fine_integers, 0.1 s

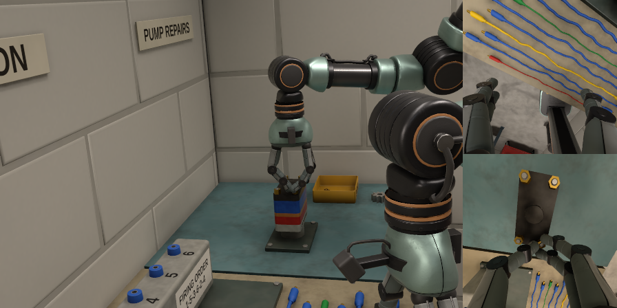R 489 -389 143, 0 0 -100, -97 23 0, 0, tips 0 -10 145, 12 9 145, -12 -1 143. L 545 237 162, 0 0 -100, 0 -100 0, 126, tips 0 75 145, 12 -74 147, -12 -74 147. Base. Camera 789 686 521, -15 -95 -26, -98 18 -8
48922,-38886,14274,-19503,24598,8,0,0,-979,14452,1152,889,14548,-1152,-79,14336,54533,23701,16225,-31396,-1,36,12610,0,7515,14544,1152,-7409,14653,-1151,-7409,14653,0,0,0

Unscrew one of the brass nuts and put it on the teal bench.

48647,-38796,14153,-19075,24938,24,0,0,-879,14352,1152,989,14548,-1152,621,14536,54513,23687,16246,-31389,0,39,12610,0,7516,14543,1152,-7410,14652,-1152,-7410,14652,16,0,1
